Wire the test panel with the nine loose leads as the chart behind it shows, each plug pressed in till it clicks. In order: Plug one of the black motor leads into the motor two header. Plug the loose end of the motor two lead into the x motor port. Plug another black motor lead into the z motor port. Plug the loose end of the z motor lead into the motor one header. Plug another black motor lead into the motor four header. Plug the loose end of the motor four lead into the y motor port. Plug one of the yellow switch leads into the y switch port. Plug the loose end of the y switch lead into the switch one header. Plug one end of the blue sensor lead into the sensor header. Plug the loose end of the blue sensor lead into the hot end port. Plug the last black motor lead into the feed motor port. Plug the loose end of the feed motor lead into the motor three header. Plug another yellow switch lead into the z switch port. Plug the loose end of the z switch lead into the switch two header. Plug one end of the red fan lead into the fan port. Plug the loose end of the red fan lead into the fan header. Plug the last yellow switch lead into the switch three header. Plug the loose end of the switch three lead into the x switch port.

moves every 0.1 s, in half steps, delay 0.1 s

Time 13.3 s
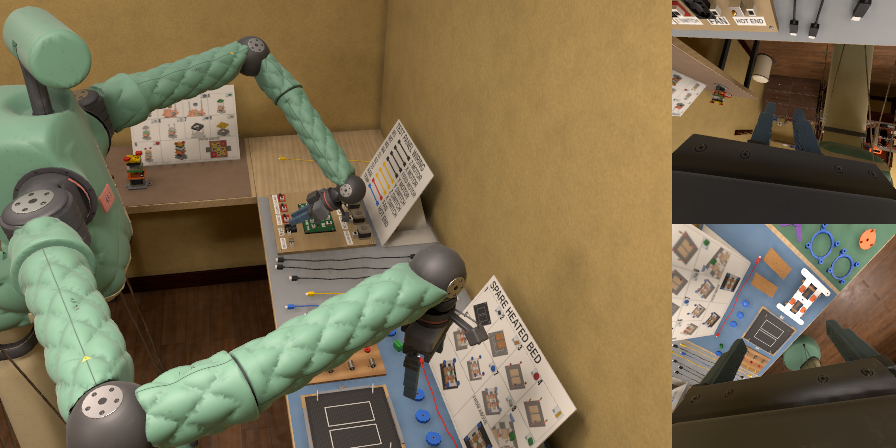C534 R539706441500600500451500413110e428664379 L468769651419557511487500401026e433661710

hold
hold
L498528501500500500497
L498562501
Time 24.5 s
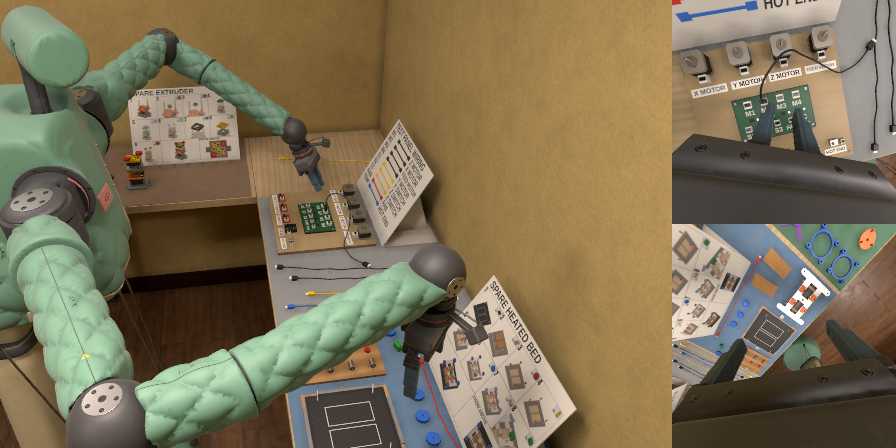C534 R539706441500600500451500413110e429665379 L490775709538592489470501405024e358669749

L509476455515574526500
L511482459519574524500
L512488461522574522500e603478470
L513492462525574518500e599478467
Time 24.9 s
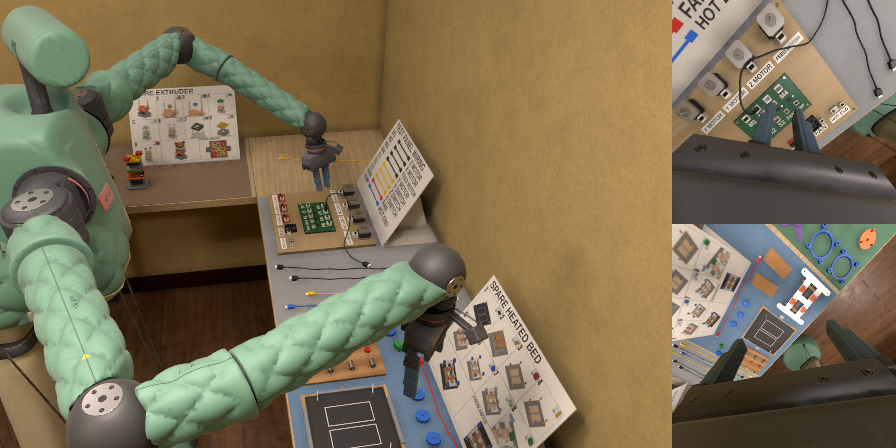C534 R539706441500600500451500413110e428665379 L492771700513598486425500434024e372666746

L515494466527572514500e597478464
L514496469527572510500e586488465
L515496470529574506500e571504470
L515500470530572503500e564512471
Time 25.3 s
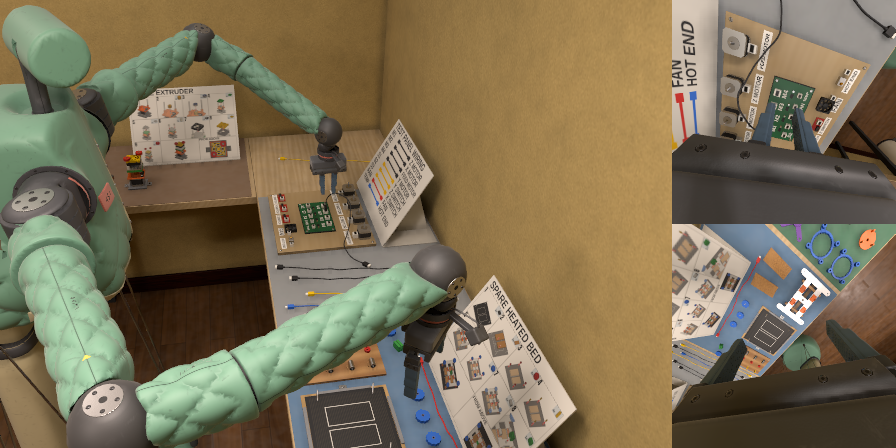C534 R539706441500600500451500413110e428665379 L496770693500600502402500482024e389662740

L518502471530570499500e562504471
L522502471529572494500e559488470
L521510472529572490500e546502475
L524508470527572487500e529526486
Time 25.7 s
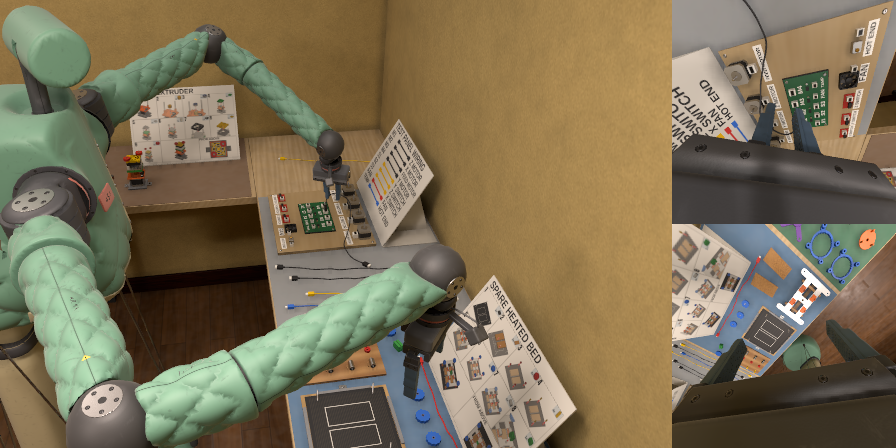C534 R539706441500600500451500413110e428665379 L500772686508597522406500534024e399661736

L526510469525572483500
L526514469521574481500
L526518466519574477500
L525520464515574475500e491542508
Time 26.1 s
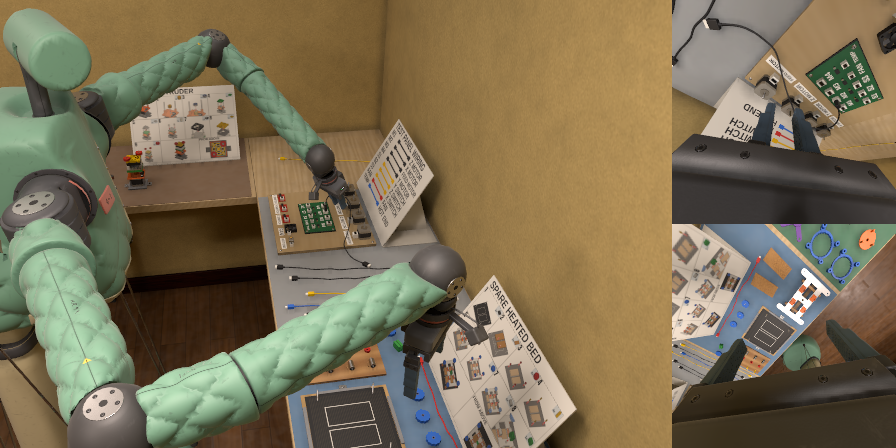C534 R539706441500600500451500413110e428666379 L506774679533590528436499577024e401664735

L526522461512572472500e484550512
L523526464509572472500
L521532460503572470500
L523532456501574469500
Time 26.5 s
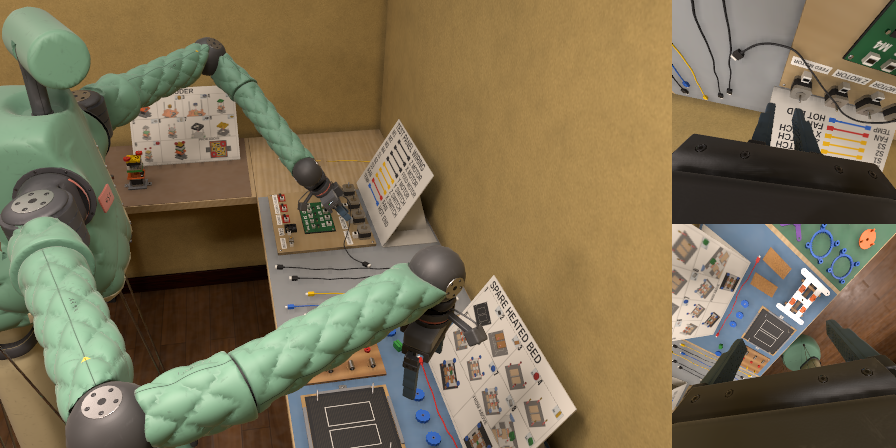C534 R539706441500600500451500413110e428665379 L512780671560579510484499599024e397672737

L520538456496574470500
L518540455493570472500
L514544457489566474500
L512546461488554479500
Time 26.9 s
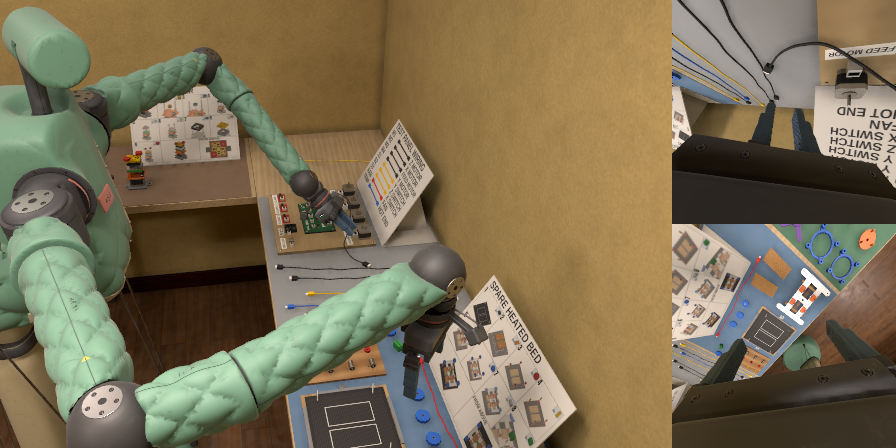C534 R539706440500600500451500413110e428665379 L517788661571565474535499593024e393680739

L510544469490534487500
L506536478494516494500
L502516492
L499502498499502498500
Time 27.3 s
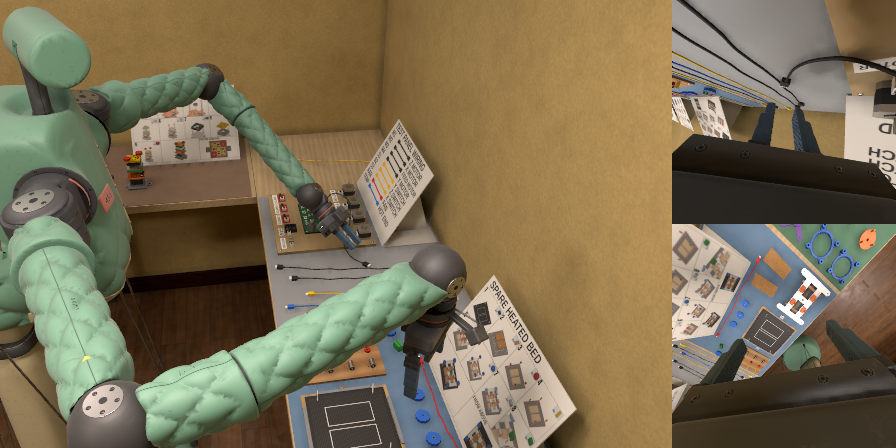C534 R539706441500600500451500413110e428665379 L519797655568558455555500584024e393692737

hold
L498498504500500500500
L498498504
hold
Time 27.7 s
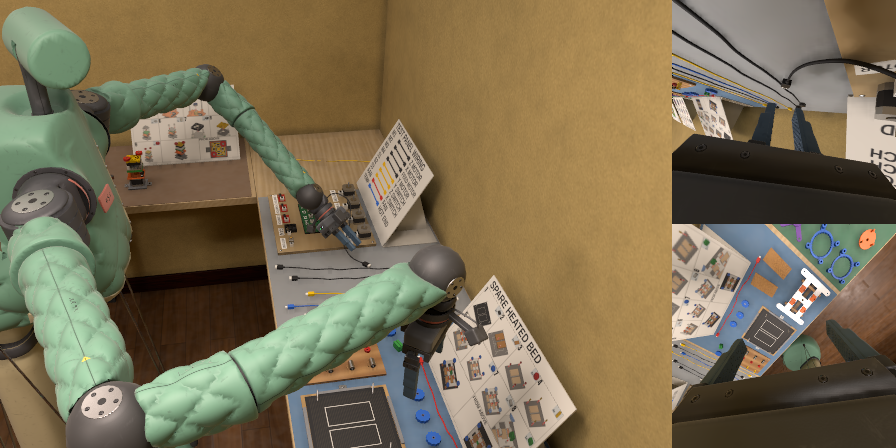C534 R539706441500600500451500413110e428665379 L519797655568558455555499583024e393693737

L505504497
L517516490500502500500
L527530482497506499500
L532542476497506499500
